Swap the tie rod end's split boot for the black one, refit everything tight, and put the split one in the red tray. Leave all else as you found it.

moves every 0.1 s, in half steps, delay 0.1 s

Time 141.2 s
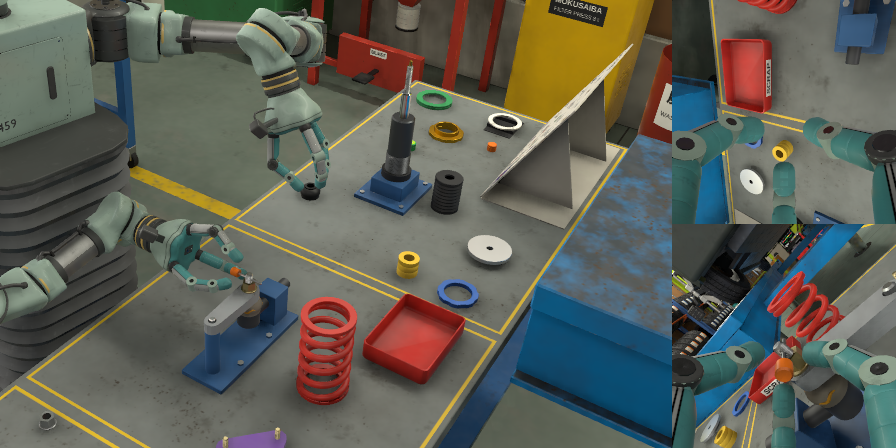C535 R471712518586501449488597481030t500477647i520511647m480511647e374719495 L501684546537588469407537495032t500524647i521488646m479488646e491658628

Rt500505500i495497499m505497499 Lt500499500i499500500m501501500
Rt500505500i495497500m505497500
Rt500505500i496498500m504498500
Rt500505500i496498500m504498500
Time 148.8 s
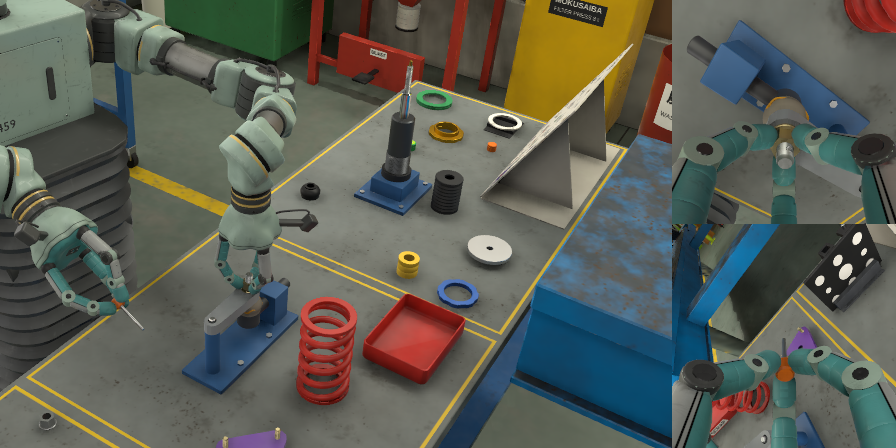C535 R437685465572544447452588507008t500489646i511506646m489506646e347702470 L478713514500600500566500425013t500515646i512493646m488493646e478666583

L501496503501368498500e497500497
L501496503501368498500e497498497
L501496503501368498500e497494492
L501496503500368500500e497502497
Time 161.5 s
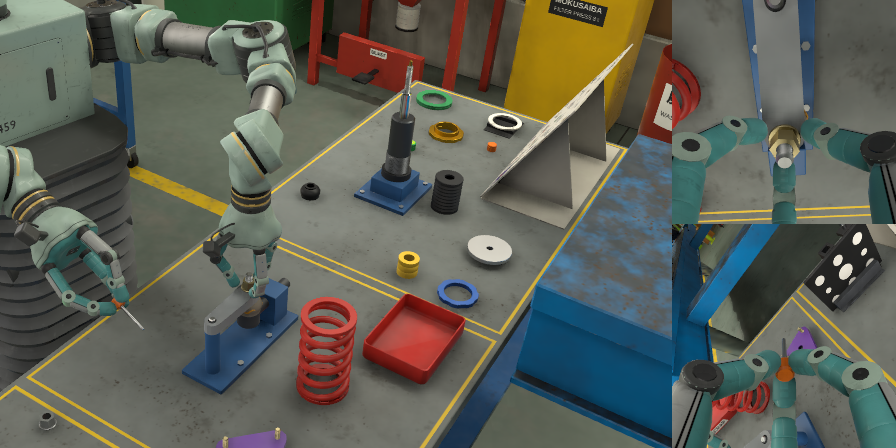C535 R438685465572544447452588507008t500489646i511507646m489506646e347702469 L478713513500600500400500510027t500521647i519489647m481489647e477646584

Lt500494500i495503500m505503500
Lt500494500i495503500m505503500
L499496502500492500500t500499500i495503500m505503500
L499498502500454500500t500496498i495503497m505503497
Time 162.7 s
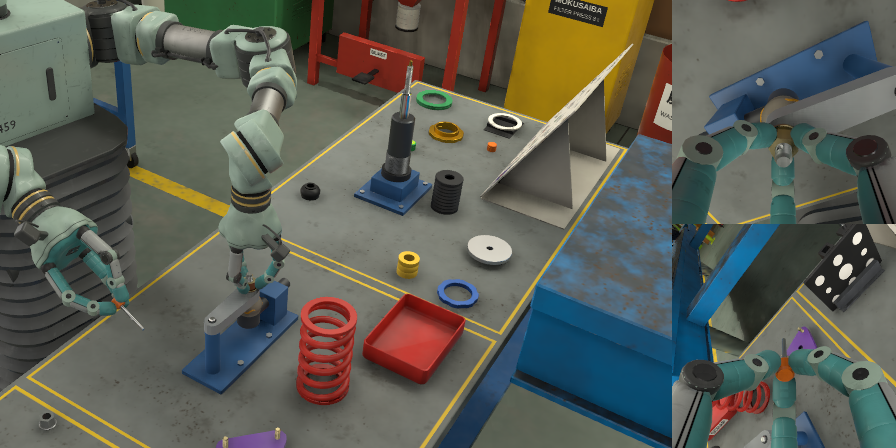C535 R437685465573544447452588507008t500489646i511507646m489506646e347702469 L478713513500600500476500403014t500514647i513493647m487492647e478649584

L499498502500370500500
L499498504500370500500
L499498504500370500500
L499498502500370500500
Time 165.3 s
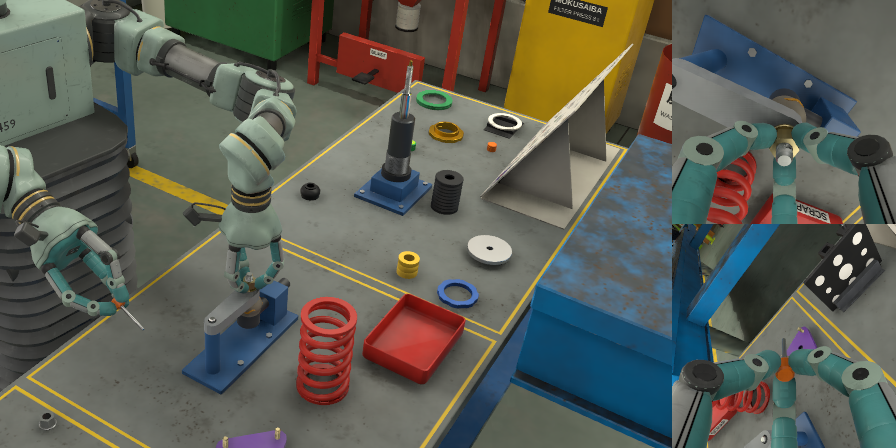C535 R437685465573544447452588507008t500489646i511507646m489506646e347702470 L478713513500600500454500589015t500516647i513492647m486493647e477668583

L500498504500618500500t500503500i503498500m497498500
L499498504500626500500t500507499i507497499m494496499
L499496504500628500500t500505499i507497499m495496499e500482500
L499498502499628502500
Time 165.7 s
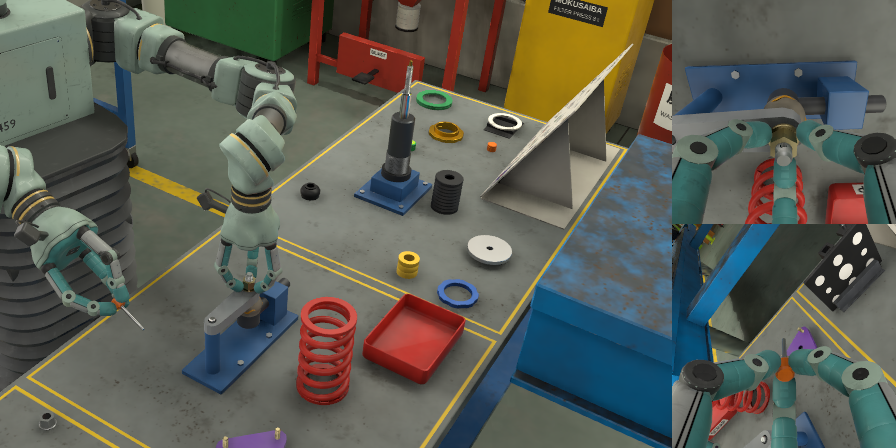C535 R438685465572544447452588507008t500489646i511507646m489506646e347702470 L478713514500600501525499597026t500522647i518489647m482490647e478663583

L499498502499628502500i502499500m499499500
L499498502500626500500
L499496504498626499500
L499496504500628500500i499501500
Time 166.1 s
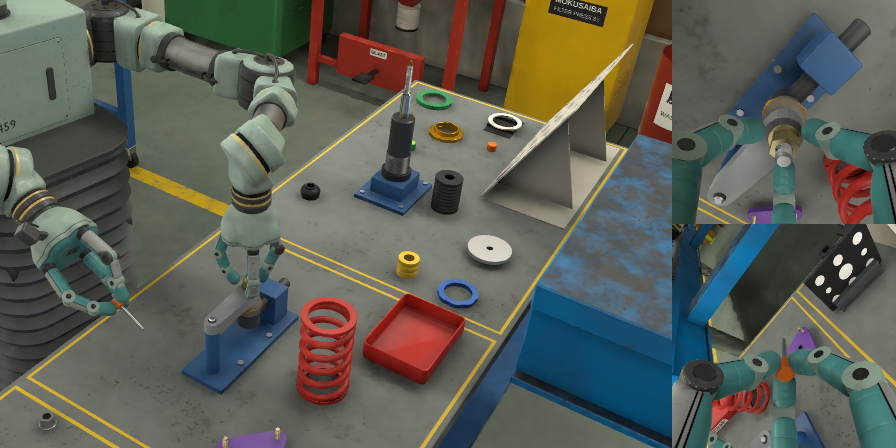C535 R438685465572544447452588507008t500489646i511507646m489506646e347702469 L478713513500600501582500557032t500524646i521488646m480488646e478660584

L499496504500628500500
L499496502500628500500
L499498502500628500500
L499498502499628502500
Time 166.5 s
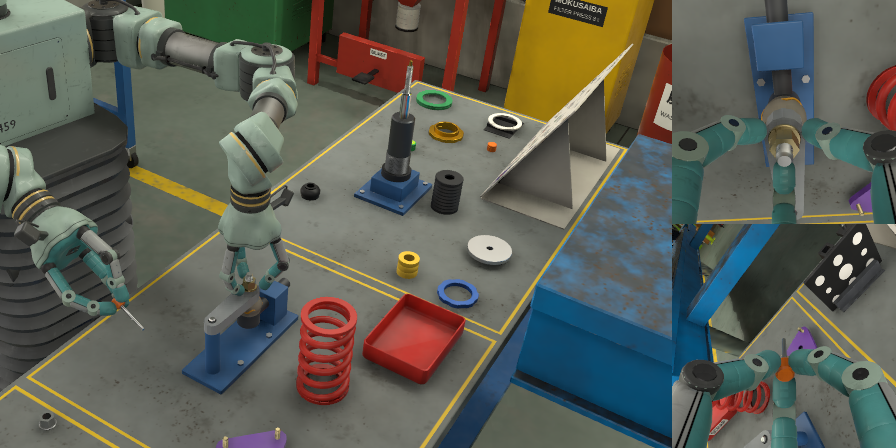C535 R438685465572544447452588507008t500489646i511507646m489506646e347702469 L478713513500600500596500471031t500524646i520488646m480488646e478654584

L499498504499626502500
L499496504499626502500e497492497
L499496504498628499500
L499498502498628499500
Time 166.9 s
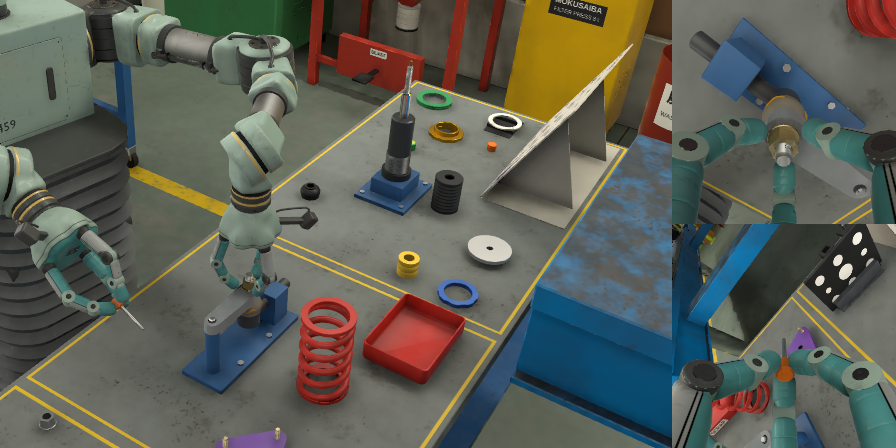C535 R438685465572544447452588507008t500489646i511507646m489506646e347702469 L478713514500600500554500416031t500524646i520489646m480488646e478652584

L499496502498628499500
L499496502500626500500
L499498504500628500500
L499498504500628500500
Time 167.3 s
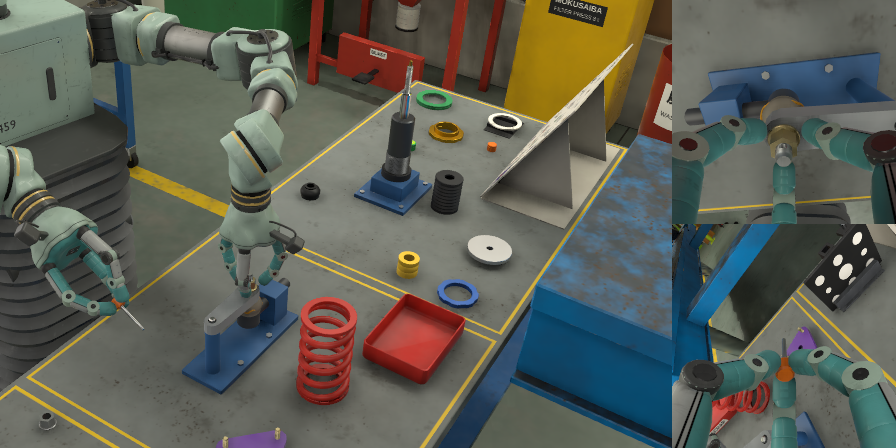C535 R438685465572544447452588507008t500489646i511507646m489506646e347702469 L478713513500600500477500403031t500524646i520489646m480488646e478649584

L499498504500628500500
Ri482492489m519491488 L499498502500626500500
L499496502500626500500
L499496502500620500500
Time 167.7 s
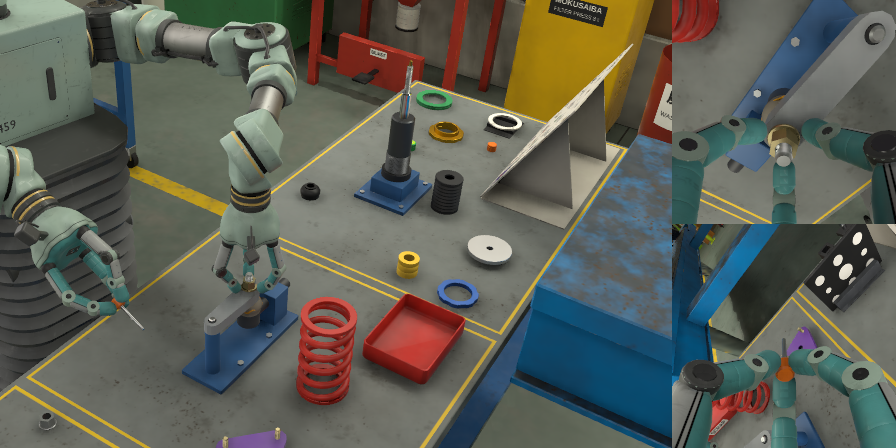C535 R438685465572544447452588507008t500489646i511506646m489506646e347702469 L478713514500600500409500458031t500524646i520489646m480488646e477646584

L499496502500584500500
L499498504
hold
hold
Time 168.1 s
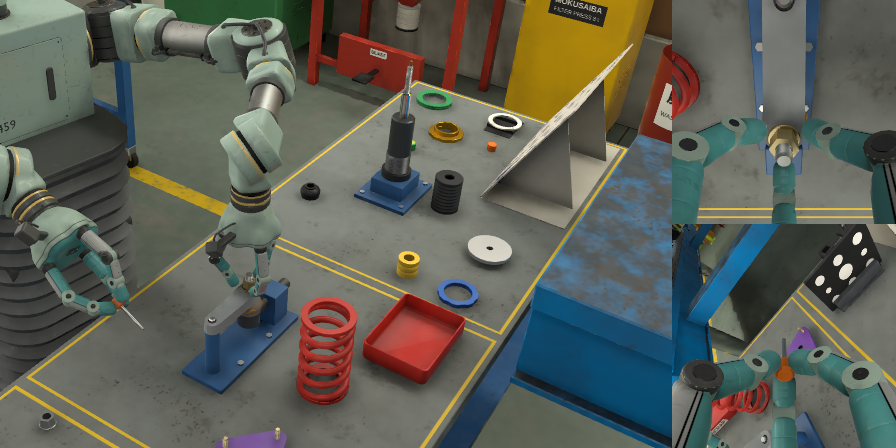C535 R437685465572544447452588507008t500489646i511506646m489506646e347702469 L478713513500600500400500503031t500524646i520489646m480488646e476645584

L499498502500500500500
hold
hold
L499498504500504500500t500496500i497501500m503502500
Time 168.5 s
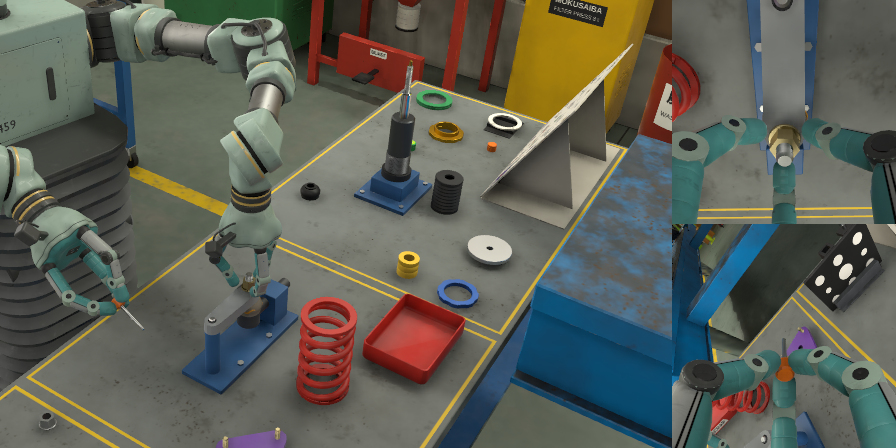C535 R438685465572544447452588507008t500489646i511506646m489506646e347702469 L478713513500600500400500504031t500524646i520489646m480488646e476645584

L499498504500506500500i496502500m504502500
Lt500496500
Lt500496500i496502500m504502500
Lt500496500i496502500m504502500
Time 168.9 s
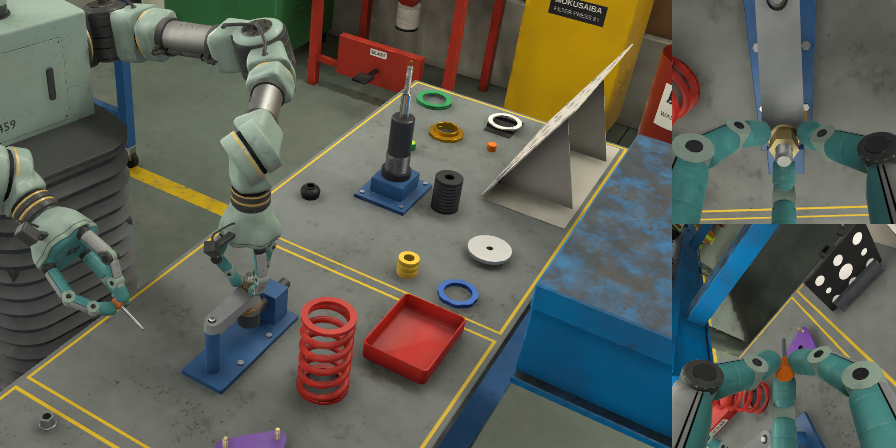C535 R438685465572544447452588507008t500489646i511506646m489506646e347702469 L478713514500600500400500506022t500519646i516490646m484490646e476645584

L499496502498492499500t500496500i496502500m504502500
L499496504498456499500t500496500i496502500m504502500
L499498504500414500500t500499500i499501500m501501500e502516501
L499498504500384500500t500495497i494504496m506504496
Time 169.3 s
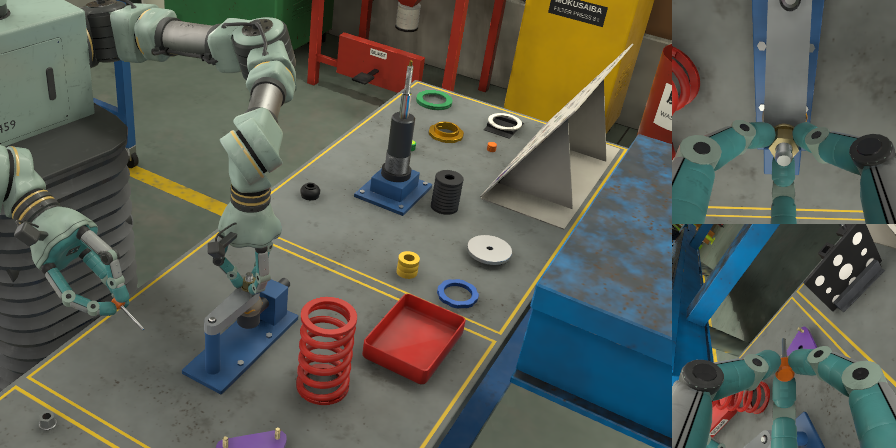C535 R437685465572544447452588507008t500489646i511506646m489506646e347702469 L478713514500600500400500491016t500516647i514492647m486491647e477645584

L499498502500374500500t500491495i488506493m511508493
L499498502500372500500t500489494i485507491m513509491
L499496502500372500500i485507492m513509492
L499496502500372500500
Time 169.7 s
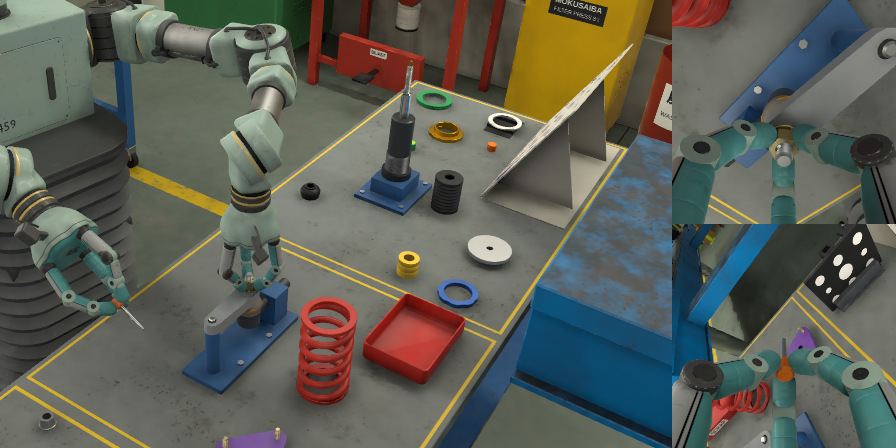C535 R438685465572544447452588507008t500489646i511506646m489506646e347702469 L478713514500600500444500417014t500515646i513493646m487492646e477648584

L499496502498374499500e501520496
L499496504498374499500
L499496504500374500500
L499496502500372500500
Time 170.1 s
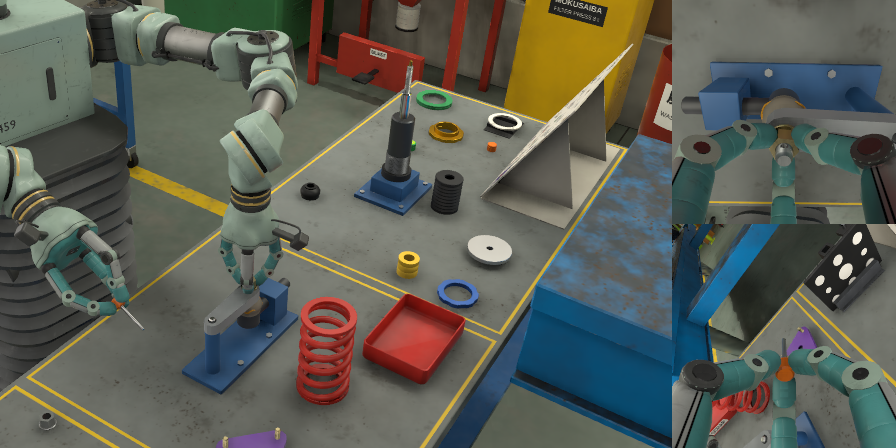C535 R438685465572544447452588507008t500489646i511506646m489506646e347702469 L478713514500600500520500402014t500515646i513493646m487492646e478651585

L499496502500372500500
L499496502500372500500
L499496502500372500500e498526493
L499496502500372500500
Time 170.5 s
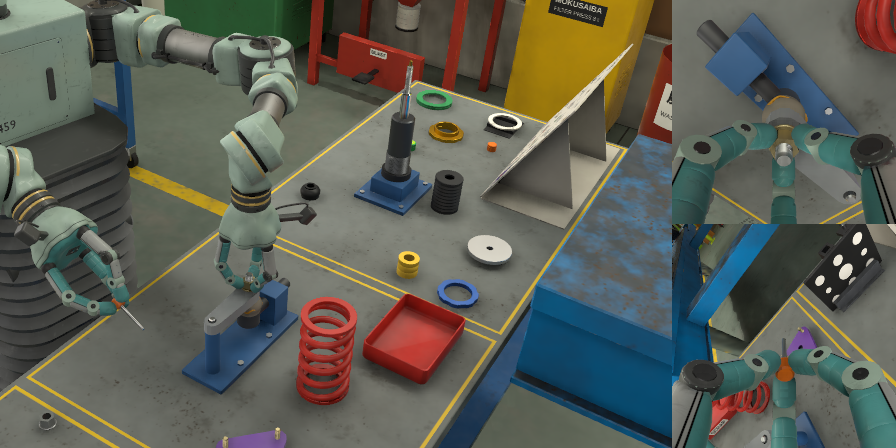C535 R438685465572544447452588507008t500489646i511506646m489506646e347702469 L478713514500600500578500438014t500515646i513493646m487492646e478653584

L499496504501374498500
L499496504500374500500
L499496504500374500500
L499496504500372500500
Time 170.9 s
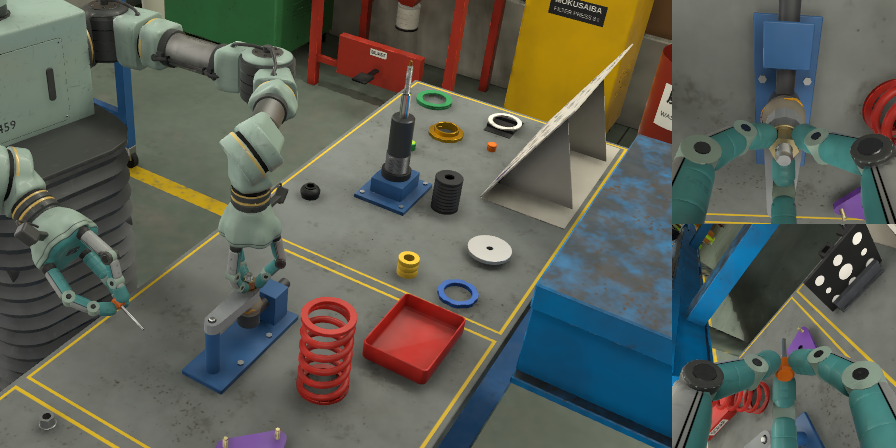C535 R438685465572544447452588507008t500489646i511506646m489506646e347702469 L478713514500600500599500513014t500515646i513493646m487492646e478657584

L499496502500372500500
L499496502500372500500
L499496504500374500500i486506492m512509492
L499496504500374500500e494530489
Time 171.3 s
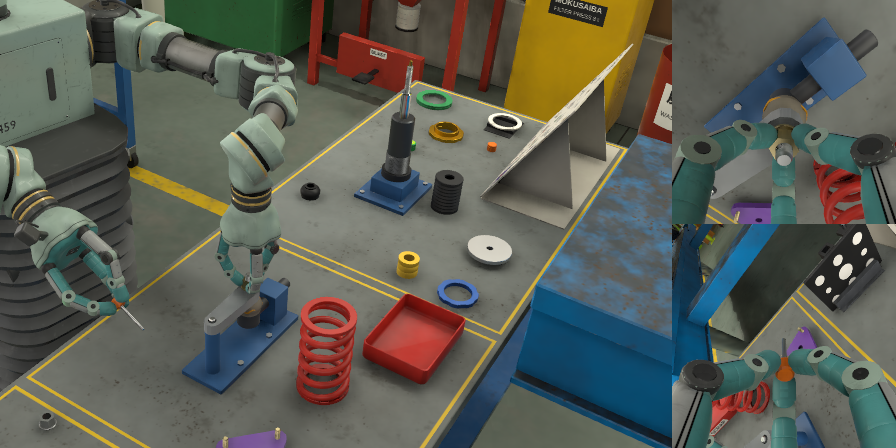C535 R438685465572544447452588507008t500489646i511506646m489506646e347702469 L478713514500600500551500586014t500515646i513493646m487492646e478661584

L499496504500374500500
L499496502500372500500
L499496504500380500500
L499496504500418500500
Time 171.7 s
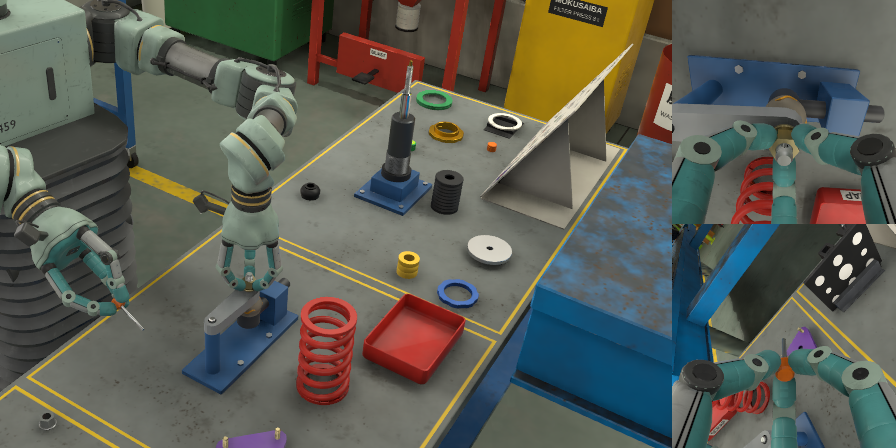C535 R438685465572544447452588507008t500489646i511506646m489506646e347702469 L478713514500600500484500599014t500515646i513492646m487493646e478666583

L499496504500460500500
hold
hold
hold
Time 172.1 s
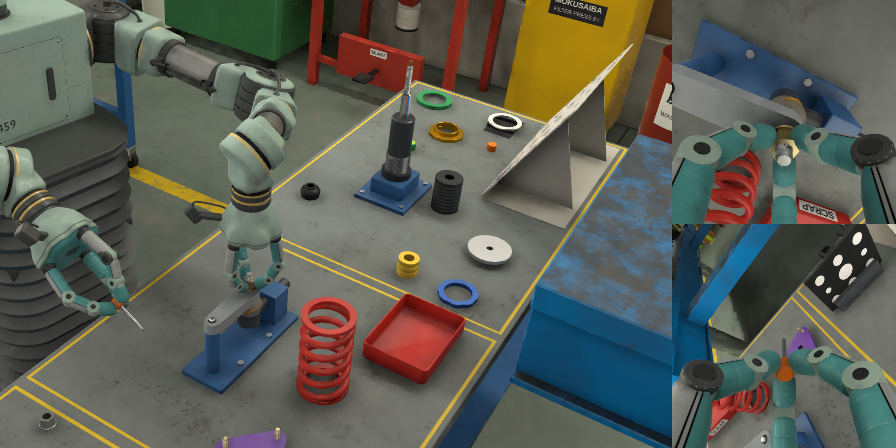C535 R438685465572544447452588507008t500489646i511506646m489506646e347702469 L478713514500600500458500591014t500515646i513492646m487493646e478667583

hold
Lt500492497i489505495m510507495
L499496502500508500500t500497499i496502499m503502499
L499496502500546500500t500501500i501500500m499500500
L499498502500588500500t500502500i502499500m498499500
L499498504500618500500t500503499i503499499m498498499
L499498504500626500500t500504500i504498500m497497500
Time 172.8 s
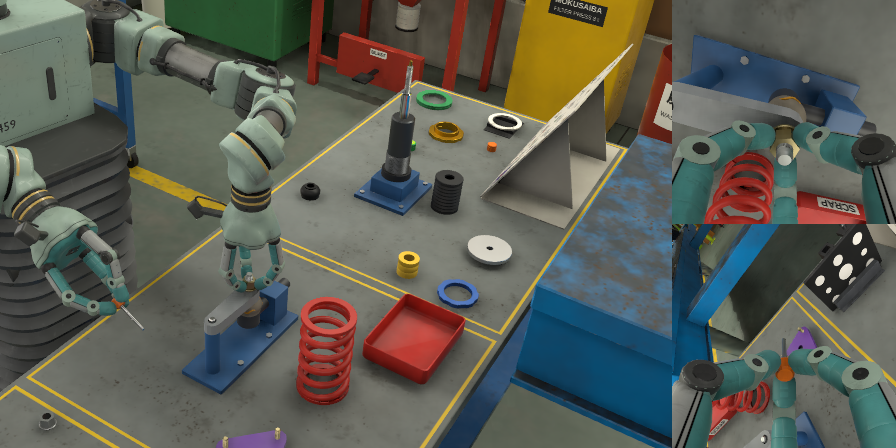C535 R437685465573544447452588507008t500489646i511506646m489506646e347702469 L478713513500600500491500600018t500517646i514491646m484492646e478664583

L499496504500628500500t500505500i505498500m496496500
L499496502500628500500m496497500
L499496502500626500500
L501498503500626500500
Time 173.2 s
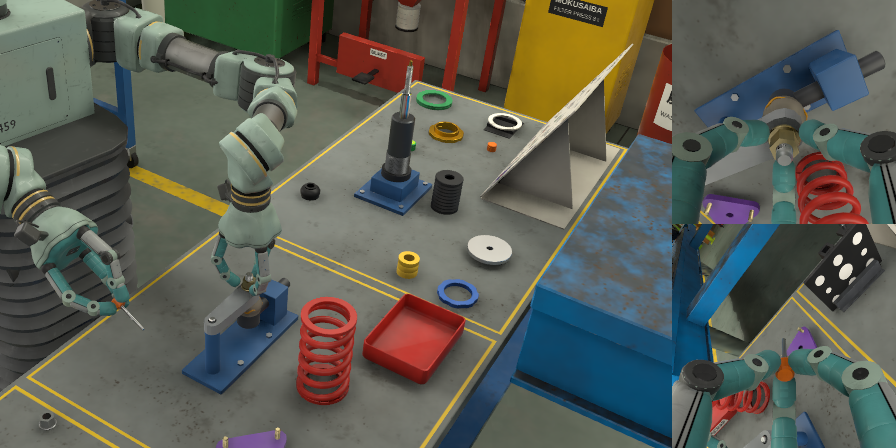C535 R438685465572544447452588507008t500489646i511506646m489506646e347702469 L478713514500600501558500581028t500522646i519489646m481489646e478661584

L499498504499628502500m500500501e498488495
L499498504499628502500
L499498504499628502500
L501496503498626499500
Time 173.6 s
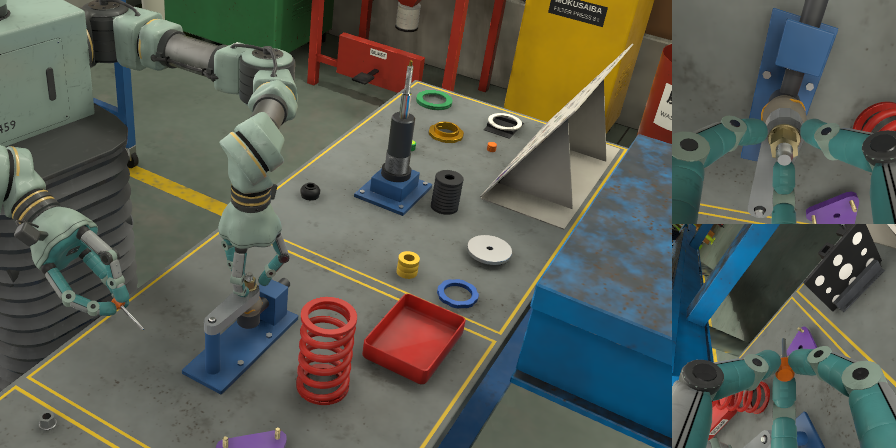C535 R437685465572544447452588507008t500489646i511506646m489506646e347702469 L478713514500600501599500515030t500523646i520489646m479488647e478657584

L499496502498628499500
L499498502500628500500
L499496502500628500500
L499496502500626500500
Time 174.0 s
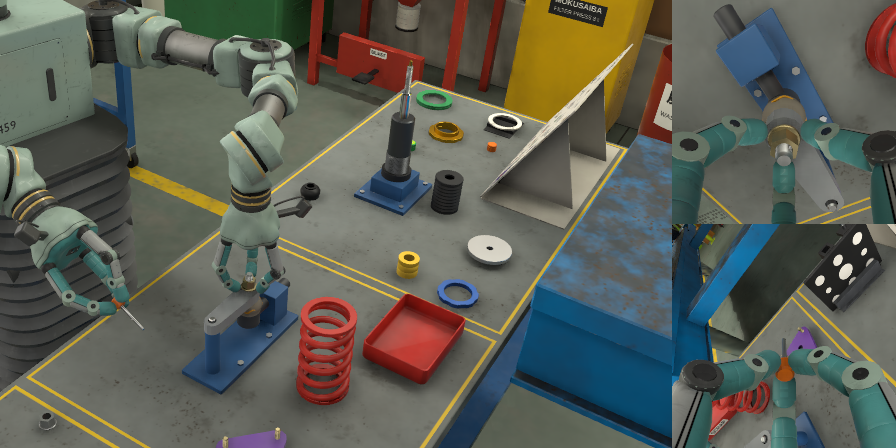C535 R438685465572544447452588507008t500489646i511506646m489506646e347702469 L478713514500600500579500439030t500523646i520489646m480488647e478653584

L499496504498626499500
L499498504500628500500
L499498504500628500500
L499498502500628500500
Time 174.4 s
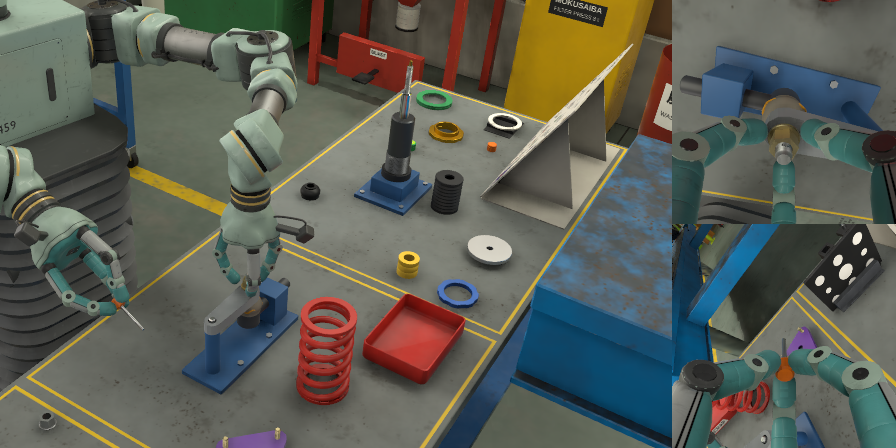C535 R438685465572544447452588507008t500489646i511506646m489506646e347702469 L478713514500600500501500400030t500523646i520489646m480488647e477649584

L499496502499628502500
L499498504499628502500
L499496502499628502500
L499498504498628499500e499498497
